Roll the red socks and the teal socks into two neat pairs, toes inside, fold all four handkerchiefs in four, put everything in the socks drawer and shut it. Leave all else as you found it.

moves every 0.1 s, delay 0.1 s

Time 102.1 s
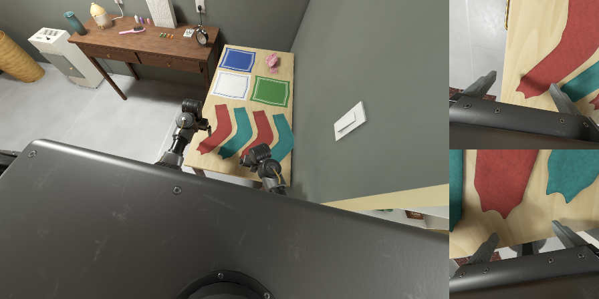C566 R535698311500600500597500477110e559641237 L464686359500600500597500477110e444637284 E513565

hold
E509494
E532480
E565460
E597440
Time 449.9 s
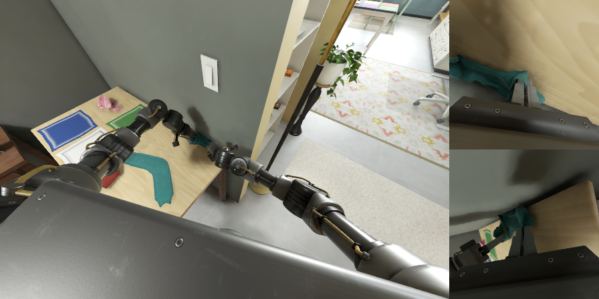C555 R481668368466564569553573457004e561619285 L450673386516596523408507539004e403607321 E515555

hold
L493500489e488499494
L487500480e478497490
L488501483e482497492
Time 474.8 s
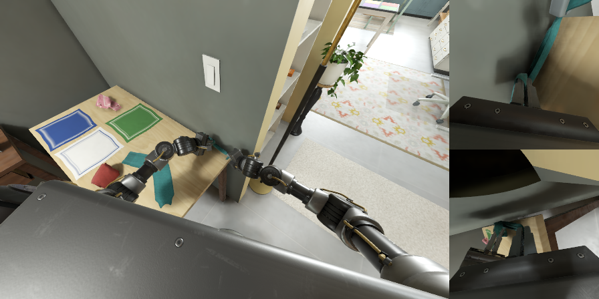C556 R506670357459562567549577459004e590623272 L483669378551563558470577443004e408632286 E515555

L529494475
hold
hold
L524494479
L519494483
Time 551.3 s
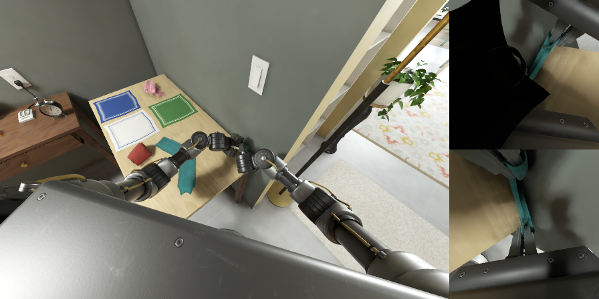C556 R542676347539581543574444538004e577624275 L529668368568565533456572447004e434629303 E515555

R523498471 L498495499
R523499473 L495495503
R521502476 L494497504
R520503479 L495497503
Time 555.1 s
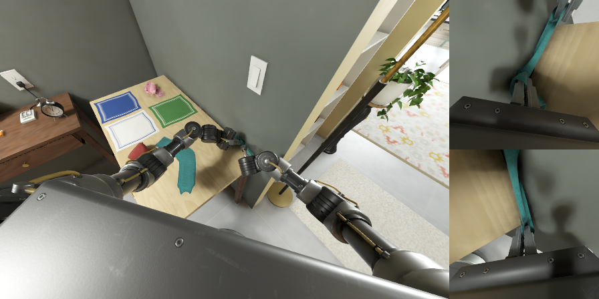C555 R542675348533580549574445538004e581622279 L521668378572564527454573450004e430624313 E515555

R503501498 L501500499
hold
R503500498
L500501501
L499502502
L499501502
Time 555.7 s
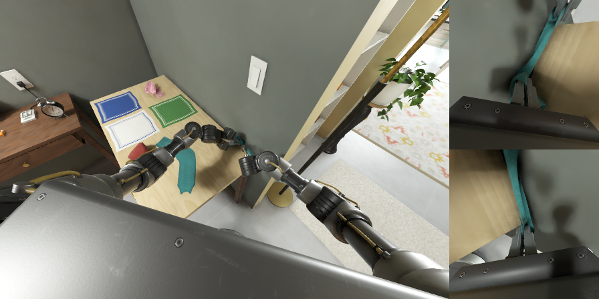C555 R542675348533580549574445538004e581622279 L521668378572564527454573450004e430624313 E515555

hold
hold
L502499497
R501500498498501498500 L510499486
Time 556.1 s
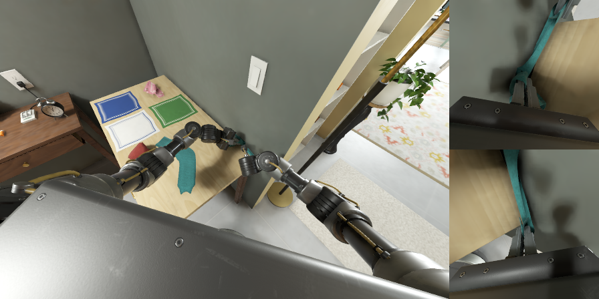C555 R542675348533580549574445538004e581622279 L520668379572564527454573450004e430624313 E515555

R500500498497503497500 L520499475
R500500497496503497500 L524499471
R500500497497502497500 L522498472
R501500497498502498500 L519499474
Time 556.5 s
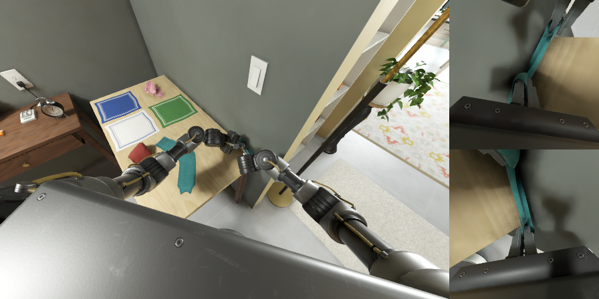C556 R541675348537581545574445538004e577623278 L527668371571565529454573449004e432628307 E515555

R502499497498502498500 L519498474
R503498495 L519497474
L519496474
R504498495
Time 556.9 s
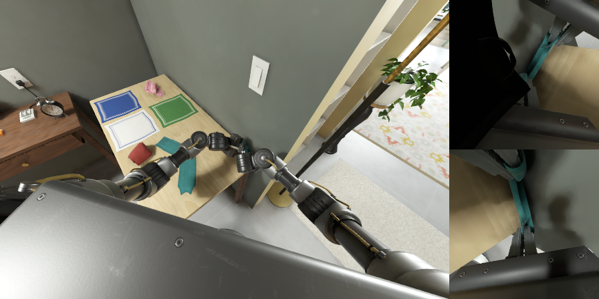C556 R542676347539581543574444538004e576623277 L529669368569565532456573447004e434629304 E515555

L518496475
hold
hold
L516496476
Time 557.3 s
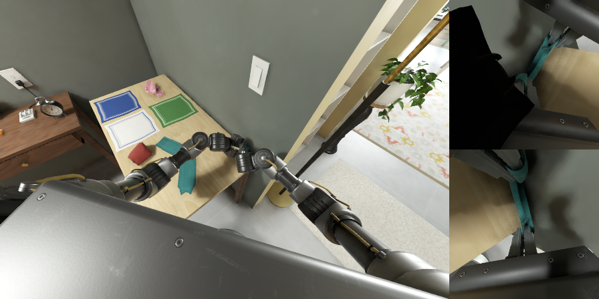C556 R542676347539581543574444538004e576623277 L530669368569565532456572447004e434629303 E515555

hold
L515496476
R503497495 L516496475
L518496473
L519496472
hold
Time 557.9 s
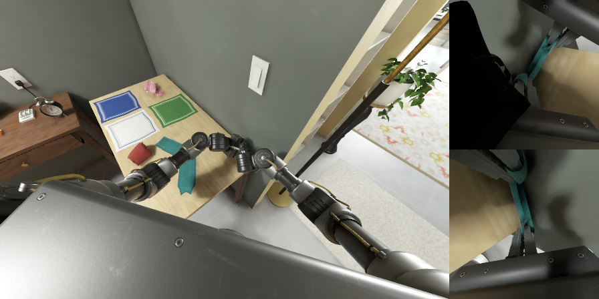C556 R542676347539581543574444538004e576623277 L530669367569565532456572447004e434629303 E515555

hold
L517497475
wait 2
L518496473
L520496471
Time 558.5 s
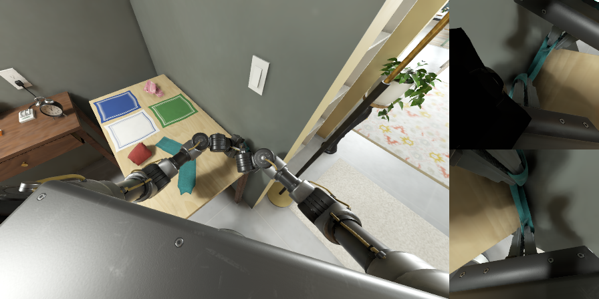C556 R542676347539581543574444538004e576623277 L530669367568565533456573447004e434630303 E515555

hold
hold
hold
L518496472
L519496471
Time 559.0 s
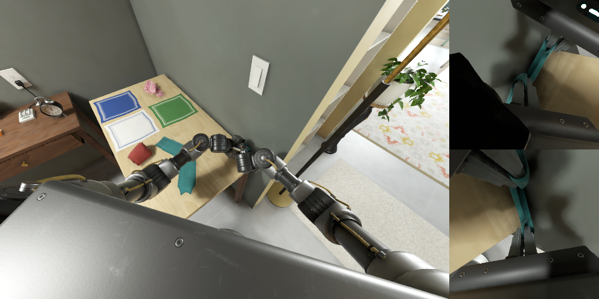C556 R542676347539581543574444538004e576623277 L531669366568565533456572447004e434630302 E515555

hold
L519496473
hold
hold
hold
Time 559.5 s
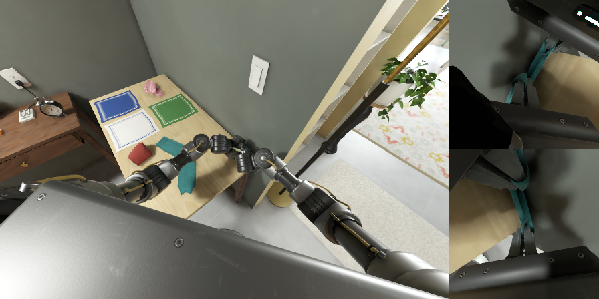C556 R542676347539581543574444538004e576623277 L531669366568565533456572446004e435630302 E515555

L519496472
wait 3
L519495472
L520495471
hold
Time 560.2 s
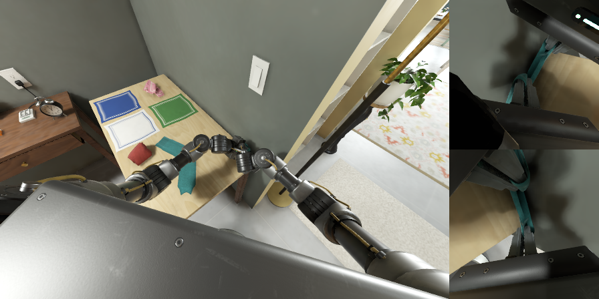C556 R542676347539581543574444538004e576623277 L531669365568565533456572446004e435630301 E515555

hold
hold
R511498484 L510495484
R519498475 L501495495
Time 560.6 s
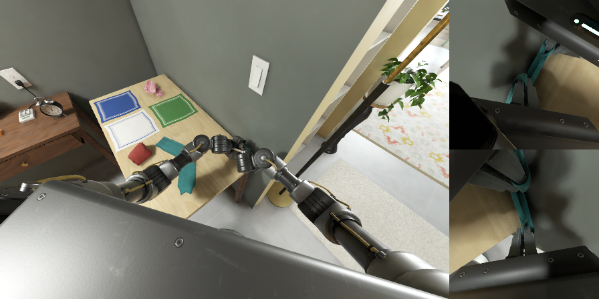C556 R543676346539581543574444538004e577624275 L531669366569565532456572447004e435630302 E515555

R522498472 L495495502
R521499475 L492496507
R518501479 L492497508
R516502482 L493498507
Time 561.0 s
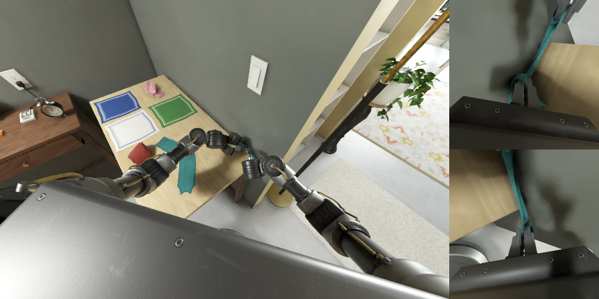C556 R547675340536581546575445538004e582628269 L526668371572564527454573449004e432626308 E515555

R515502484 L495498504
R514503485 L498497501
L500497499
hold
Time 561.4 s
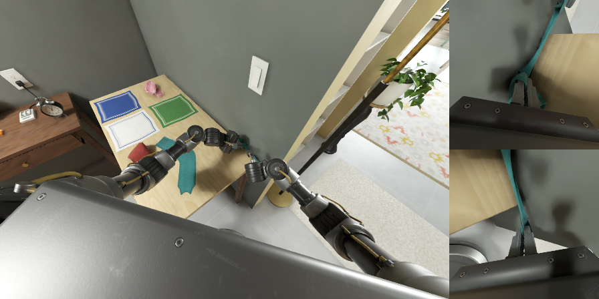C556 R548674339536581547575445538004e584629267 L525668373572564526454573449004e431625309 E515555

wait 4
R511503487
L503496496
L504495495
hold
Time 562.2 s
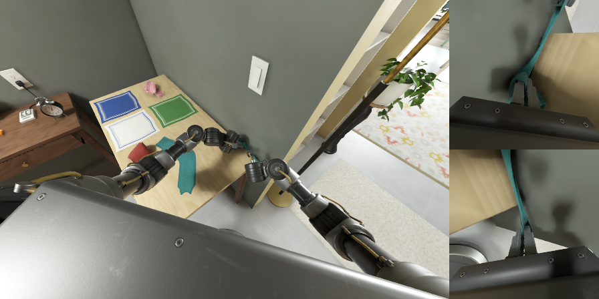C556 R548674338536581547575445538004e584629267 L525668373572564527454573449004e431625309 E515555

hold
L502497496
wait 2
R513503485
R515503483
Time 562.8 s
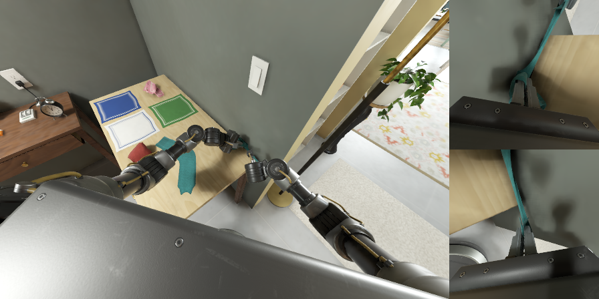C556 R548674338536581547575445538004e584629267 L525668373572564527454573449004e431625309 E515555

hold
hold
hold
R515504484
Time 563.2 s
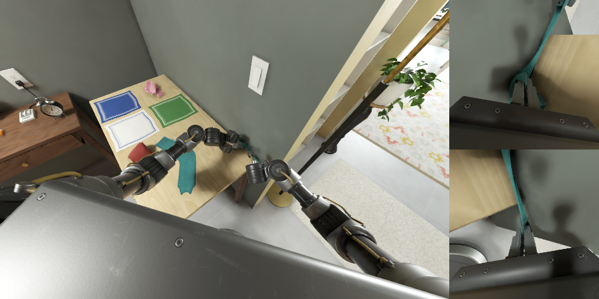C556 R549674338535581547575445538004e585629266 L525668372572564527454573449004e431625309 E515555

R516504482
R515504482
hold
hold
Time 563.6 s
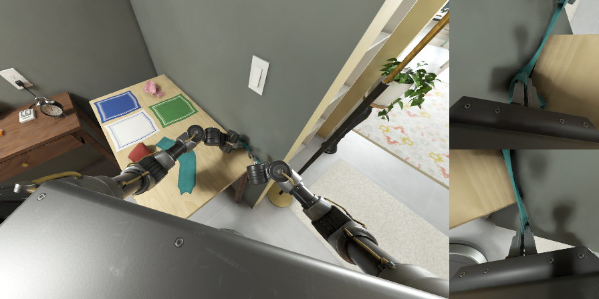C556 R550674337535581547575446538004e586630265 L525668372572564527454573449004e431625309 E515555

hold
hold
R514503485
L503496495
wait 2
L503497496
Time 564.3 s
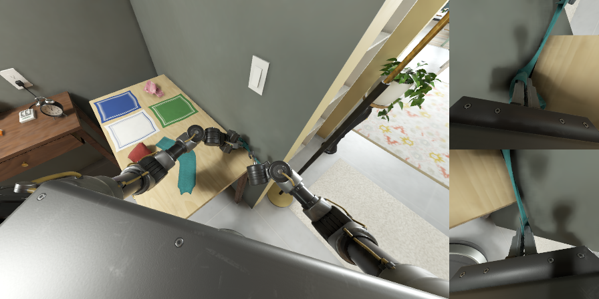C556 R550674336535581547575446538004e586630264 L525668372572564527454573449004e431625309 E515555

hold
L503497496
R515504483
R516504482
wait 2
R514504484
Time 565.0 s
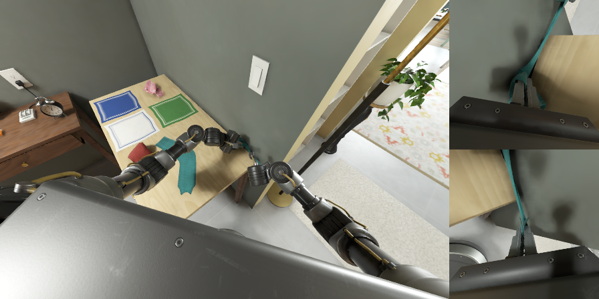C556 R550674336535581548575446538004e587630264 L525668372572564526454573449004e432625309 E515555

hold
hold
hold
R515504483
R516504482
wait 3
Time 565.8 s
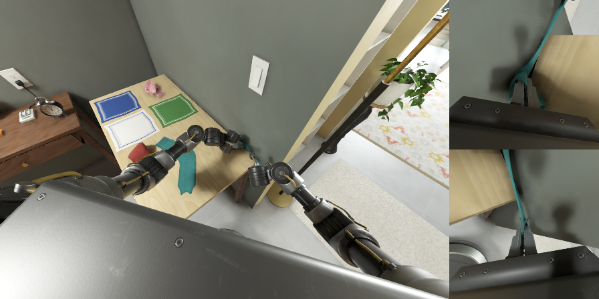C556 R551674335534581548575446538004e587630263 L525668372572564526454573449004e432625309 E515555

R516504482
R517504482
L504497495
hold
hold
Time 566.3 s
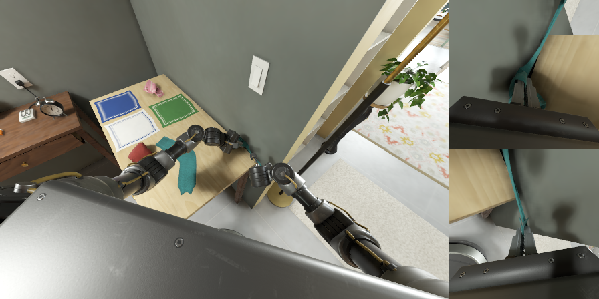C556 R551674335534581548575446538004e588630262 L526668372572564526454573449004e432625309 E515555

hold
R507504493 L512496483
R499504502 L522496471
R495504507 L526497467e512512484
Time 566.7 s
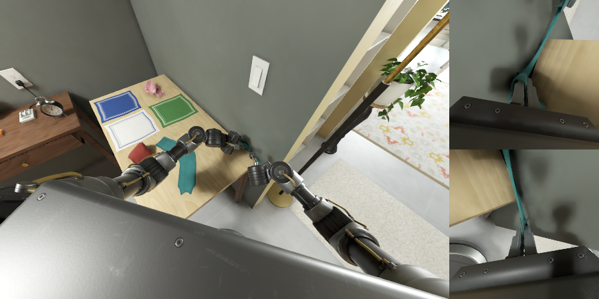C556 R549674338536581546574445538004e585629266 L529668368571564528454573449004e433627307 E515555

R493502507 L525497468e512511485
R494501506 L523497467
R496499502 L523496466
R499498498 L523495466
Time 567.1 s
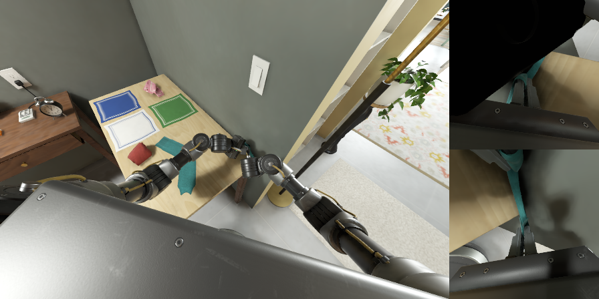C556 R546676342539581543574444538004e579626271 L532668364569565532456572446004e435630301 E515555

R502498496 L522495468
R503498495
hold
L520495472
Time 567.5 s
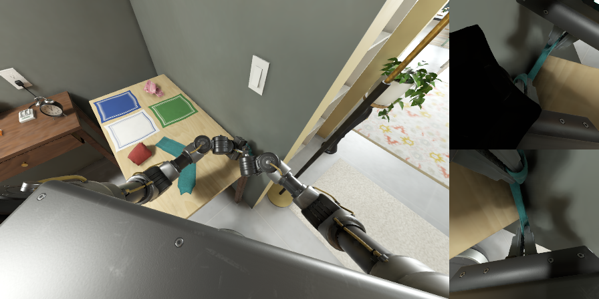C556 R545676343539581543574444537004e579626272 L533668363568565533456572446004e436631300 E515555

hold
hold
hold
R512498483 L509495483
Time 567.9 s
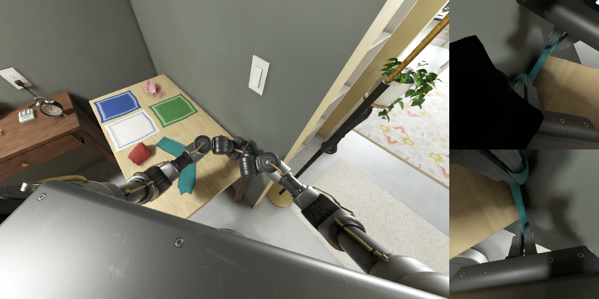C556 R545676343539581543574444537004e579626272 L533668363568565533456572446004e436631300 E515555

R521498472 L500495495
R524498468 L495495502
R523499471e508514474 L492495507
R521502476e502512477 L492496508
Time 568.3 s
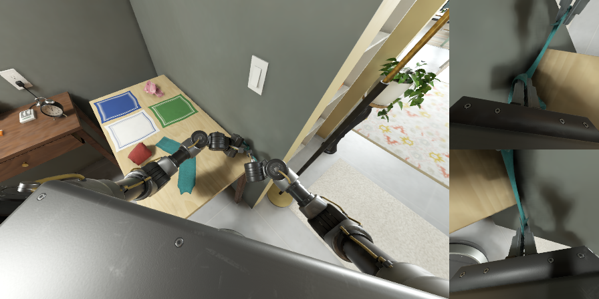C556 R549674337536581546575445538004e584630265 L528668369571564528454573449004e433628307 E515555

R519504479 L493497506
R518504480 L496497503
R517504480 L499496500
R516504482
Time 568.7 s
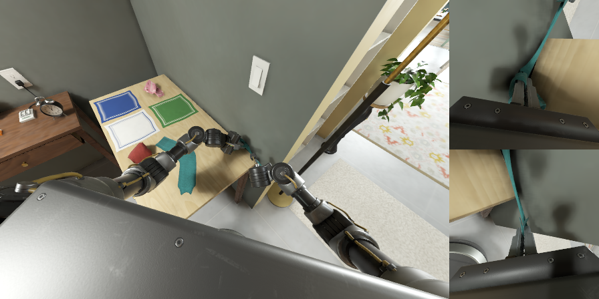C556 R552674334535581547575446538004e587631262 L526668371572564526454573449004e432626308 E515555

L502497497
hold
R514504484 L503497496
hold
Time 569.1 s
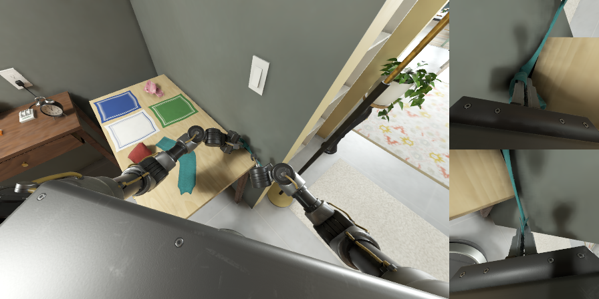C556 R552674334535581547575445538004e587631261 L526668371572564526454573449004e432626308 E515555

hold
hold
R515504483
R516504482
hold
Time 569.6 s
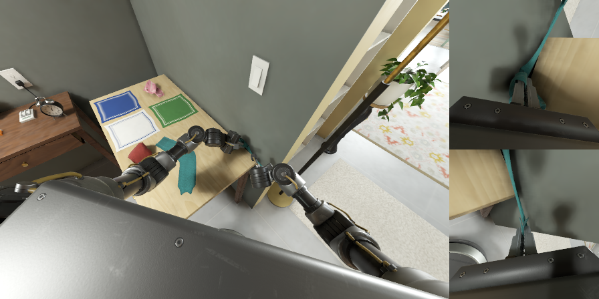C556 R552674333535581548575446538004e588631261 L526668371572564526454573449004e432626308 E515555

hold
hold
R515504483
R516504482
hold
